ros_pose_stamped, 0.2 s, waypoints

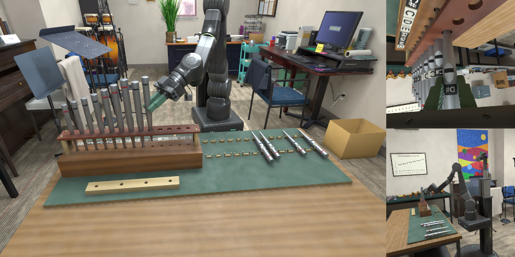R 499 -410 240, 39 -78 -49, 89 45 0, 21. Base. Camera 1214 -416 541, -85 19 -48, 22 98 0
pose: {position: {x: 0.4990, y: -0.4103, z: 0.2404}, orientation: {x: 0.454, y: 0.735, z: -0.262, w: 0.429}}
gripper: {position: 0.0208}
base: {forward: 0.0000, left: 0.0000, turn_left: 0.000}

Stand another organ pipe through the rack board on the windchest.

pose: {position: {x: 0.4990, y: -0.4098, z: 0.2230}, orientation: {x: 0.454, y: 0.736, z: -0.262, w: 0.430}}
gripper: {position: 0.0112}
base: {forward: 0.0000, left: -0.0002, turn_left: 0.000}
